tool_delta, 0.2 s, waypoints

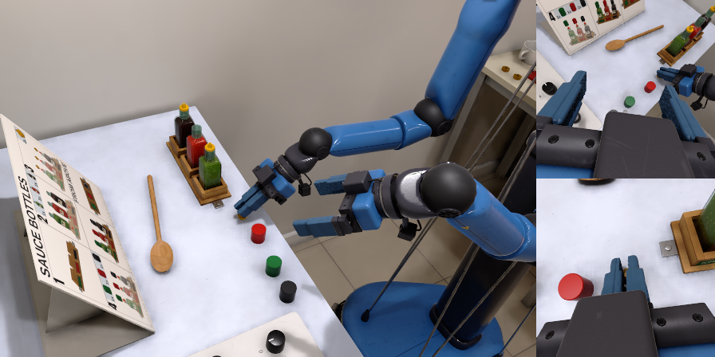R 13 848 784, -69 63 -36, -46 0 89, 8. L 127 604 572, -75 57 33, 40 0 92, 94. Base. Camera 876, 6 69 72, 100 -8 0

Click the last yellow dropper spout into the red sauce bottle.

R500500499500500500492 L500500500 B500500500
